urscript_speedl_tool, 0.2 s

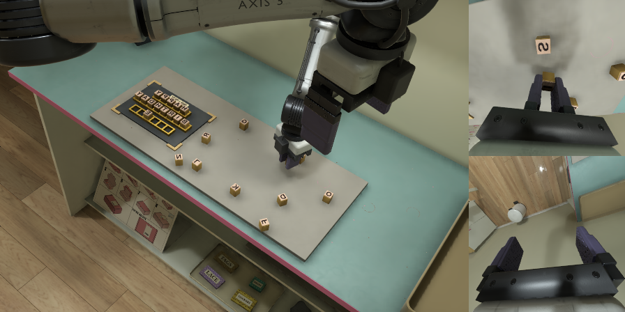R 152 394 430, 0 100 0, 74 0 67, 94. L 208 1019 931, 0 100 0, 53 0 -85, 19. Base. Camera 1082, 4 74 68, 100 -6 0

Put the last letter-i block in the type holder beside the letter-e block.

speedl(in_tool([0.000, 0.000, 0.000, 0.00, 0.00, 0.00]), a=5) # right
rq_move(0) # right
speedl(in_tool([-0.048, -0.070, -0.093, -0.01, 0.01, -0.40]), a=5) # left
rq_move(255) # left
set_base([0.000, 0.000, 0.00])
